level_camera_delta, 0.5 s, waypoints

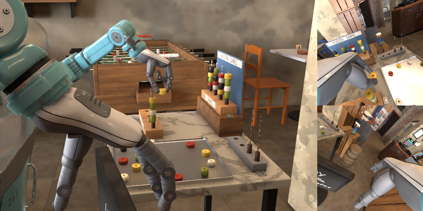R -56 216 319, 0 100 0, 100 0 9, 96, tips 15 -12 123, 21 106 124, 4 106 125. L 9 270 1004, 12 93 -35, -94 0 -33, 8, tips 15 -31 124, 15 -62 125, 7 -45 62. Base. Camera 447, 0 31 95, 100 1 0

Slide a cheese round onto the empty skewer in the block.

R500500500 L460481596500500500492t501487496i502514496m500500500
